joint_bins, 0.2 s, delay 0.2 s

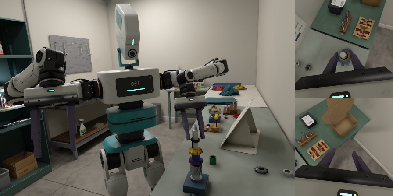R joints 104 62 -81 94 -100 89 39, 570 -382 1121, 46 -7 -88, -14 -99 0, 72. L joints 107 44 -101 121 -102 71 62, 480 120 1009, 42 -14 -90, -32 -95 -1, 48. Torso joints 376. Base. Camera 1089 -342 1325, -90 39 -19, 41 91 -7

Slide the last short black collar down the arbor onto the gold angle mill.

128 128 128 128 128 128 128 143 126 132 130 125 135 123 104 15 128 128 128 128
